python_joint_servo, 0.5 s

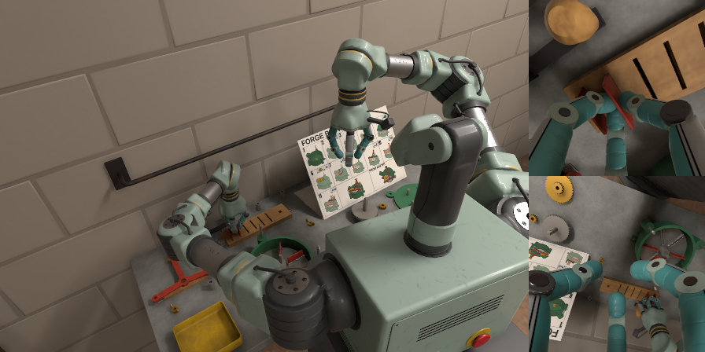R joints 116 23 -74 106 -109 134 131, 376 -66 390, 0 0 -100, 0 100 0, 31, tips 0 -24 147, 20 12 147, -20 12 147. L joints 76 31 -83 73 -136 101 -67, 607 222 44, 7 1 -100, 21 -98 0, 0, tips 0 10 147, 6 -5 146, -5 -5 146. Torso joints 274. Base. Camera -255 320 876, 78 -20 -59, -32 -94 -10
right.servo_j([2.019, 0.394, -1.300, 1.853, -1.904, 2.347, 2.292])
right.gripper.move(0.031)
right.move_thumb(0.000, -0.024, 0.147)
right.move_index(0.020, 0.012, 0.147)
right.move_middle(-0.020, 0.012, 0.147)
left.servo_j([1.332, 0.547, -1.445, 1.281, -2.374, 1.767, -1.176])
left.gripper.move(0.000)
left.move_thumb(0.000, 0.010, 0.147)
left.move_index(0.006, -0.005, 0.146)
left.move_middle(-0.005, -0.005, 0.146)
torso.move(0.274)
base.move(0.000, 0.000, 0.000)

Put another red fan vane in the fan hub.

right.gripper.move(0.032)
right.move_thumb(0.000, -0.024, 0.146)
right.move_index(0.021, 0.012, 0.147)
right.move_middle(-0.021, 0.012, 0.147)
left.servo_j([1.364, 0.554, -1.451, 1.298, -2.363, 1.796, -1.181])
left.gripper.move(0.002)
left.move_thumb(0.000, -0.005, 0.139)
left.move_index(-0.011, 0.006, 0.135)
left.move_middle(0.010, 0.007, 0.134)
